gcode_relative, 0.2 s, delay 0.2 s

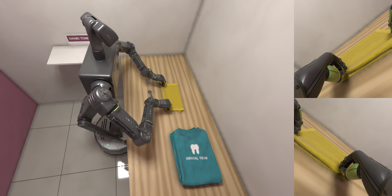R 483 -29 35, 32 12 -94, 92 18 34, 0, tips 15 51 120, 22 54 125, 3 58 126, -13 53 123, -28 55 110. L 465 195 36, 36 -4 -93, -93 -3 -35, 0, tips 15 -47 121, 23 -58 125, 3 -56 125, -13 -54 122, -29 -56 110. Base. Camera 233 -625 1020, 7 56 -82, 100 -2 7

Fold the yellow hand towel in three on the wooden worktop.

T1 G91 G1 X0.0 Y0.0 Z0.0 A0.0 B0.0 C0.0 S64.8
T1 M100 (thumb) 0.2 -3.8 -0.5
T1 M100 (index) -1.4 11.2 -1.2
T1 M100 (middle) 0.2 5.0 0.2
T1 M100 (ring) -0.2 -0.3 -0.9
T1 M100 (little) 0.1 3.3 -0.8
T2 G91 G1 X0.0 Y0.0 Z0.0 A0.0 B0.0 C0.0 S61.4
T2 M100 (thumb) 0.1 1.6 0.1
T2 M100 (index) -0.6 -2.9 -0.1
T2 M100 (middle) 0.1 -5.6 0.4
T2 M100 (ring) -0.1 -1.1 -0.4
T2 M100 (little) 0.4 -2.7 -0.5
